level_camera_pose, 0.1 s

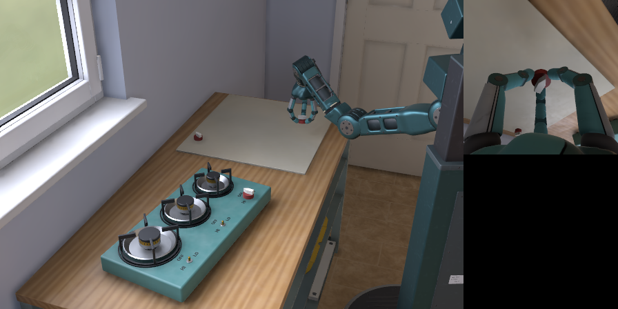R 261 910 1878, 0 100 0, -23 0 -97, 27, tips 0 -21 152, 19 11 151, -20 11 152. Base. Camera 1004, 0 49 87, 100 1 0
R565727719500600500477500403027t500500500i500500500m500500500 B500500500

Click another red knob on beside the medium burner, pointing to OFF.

R564723719497600500475500403012t500525485i471483480m532481477
